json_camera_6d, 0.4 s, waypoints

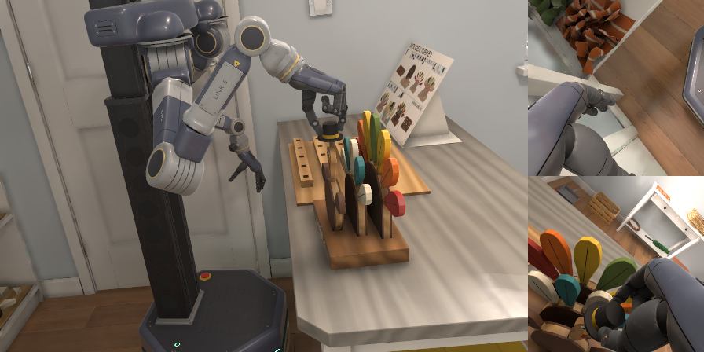R 135 -100 932, 22 90 38, 97 -22 -5, 16, tips 15 24 124, 15 64 126, 6 45 62, -10 43 56, -22 41 51. L -74 33 1834, -32 84 43, -94 -35 -2, 96, tips 15 12 123, 21 -106 124, 4 -106 125, -13 -107 122, -28 -104 102. Base. Camera 1310, -11 -91 -40
{"right": {"position": [0.135, -0.100, 0.932], "rotation": [-0.040, -0.382, 0.923, 0.975, -0.219, -0.048], "gripper": 0.016, "thumb": [0.015, 0.024, 0.124], "index": [0.015, 0.064, 0.126], "middle": [0.006, 0.045, 0.062], "ring": [-0.010, 0.043, 0.056], "little": [-0.022, 0.041, 0.051]}, "left": {"position": [-0.074, 0.033, 1.834], "rotation": [-0.133, 0.408, -0.903, -0.938, -0.345, -0.018], "gripper": 0.096, "thumb": [0.015, 0.012, 0.123], "index": [0.021, -0.106, 0.124], "middle": [0.004, -0.106, 0.125], "ring": [-0.013, -0.107, 0.122], "little": [-0.028, -0.104, 0.102]}, "base": [0.000, 0.000, 0.000]}

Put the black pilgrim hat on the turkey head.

{"right": {"position": [0.135, -0.091, 0.936], "rotation": [-0.040, -0.382, 0.923, 0.973, -0.226, -0.052], "gripper": 0.001, "thumb": [0.016, 0.036, 0.121], "index": [0.017, 0.051, 0.122], "middle": [0.006, 0.045, 0.062], "ring": [-0.010, 0.043, 0.056], "little": [-0.021, 0.041, 0.052]}, "left": {"position": [-0.074, 0.033, 1.834], "rotation": [-0.133, 0.409, -0.903, -0.938, -0.345, -0.018], "gripper": 0.096, "thumb": [0.015, 0.012, 0.123], "index": [0.021, -0.106, 0.124], "middle": [0.004, -0.106, 0.125], "ring": [-0.013, -0.107, 0.122], "little": [-0.028, -0.104, 0.102]}, "base": [0.000, 0.000, 0.001]}
